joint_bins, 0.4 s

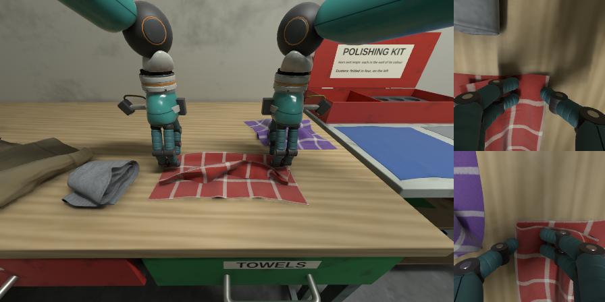R joints 83 41 -80 81 85 -77 -123, 513 -116 837, 0 0 -100, -100 -1 0, 27, tips 0 -23 145, 12 21 146, -12 21 147. L joints 105 39 -116 82 -69 53 54, 512 124 838, 0 1 -100, 100 0 0, 27, tips 0 23 145, 12 -21 146, -12 -21 146. Torso joints 480. Base. Head 0 33. Camera 197 0 1054, 84 0 -54, 0 -100 0

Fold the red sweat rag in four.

128 128 128 128 128 128 128 39 128 131 128 128 124 128 128 124 128 128 128 128 127 128 128 128 39 128 125 128 128 131 128 128 131 128 128 128 128 128 128 128
